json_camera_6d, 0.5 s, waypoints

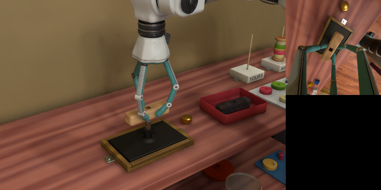R 17 44 857, -1 88 47, 55 39 -74, 32, tips 0 -29 199, 16 11 198, -16 11 198. Camera 526, 0 -89 -45
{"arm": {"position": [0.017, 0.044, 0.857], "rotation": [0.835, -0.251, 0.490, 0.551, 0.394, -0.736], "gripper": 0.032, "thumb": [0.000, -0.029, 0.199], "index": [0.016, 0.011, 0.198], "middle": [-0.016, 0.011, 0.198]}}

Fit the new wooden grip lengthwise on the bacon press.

{"arm": {"position": [0.017, 0.057, 0.863], "rotation": [0.834, -0.251, 0.491, 0.551, 0.395, -0.735], "gripper": 0.017, "thumb": [0.000, -0.013, 0.195], "index": [0.015, 0.000, 0.196], "middle": [-0.014, -0.002, 0.196]}}
